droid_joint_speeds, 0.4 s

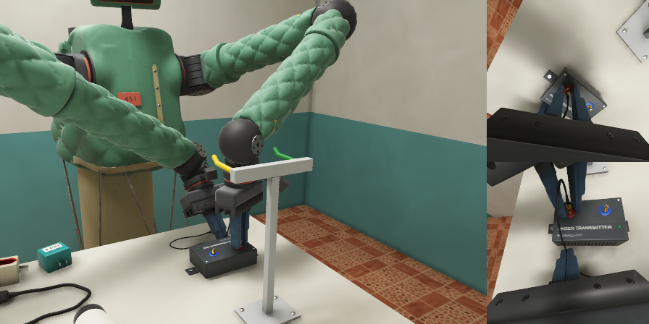R joints 104 28 -127 131 -143 70 -65, 641 -39 820, 62 6 -78, 9 -100 0, 0. L joints 111 16 -125 103 105 -59 98, 717 -51 854, 0 0 -100, 35 -94 0, 16. Torso joints 602. Camera 1289 -499 1220, -75 60 -27, 62 79 2

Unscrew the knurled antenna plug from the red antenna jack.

[0.00, 0.00, 0.00, 0.00, 0.00, 0.00, 0.00, 1.00, -0.13, 0.08, 0.17, 0.00, -0.14, -0.15, -2.06, 0.85, 0.001]
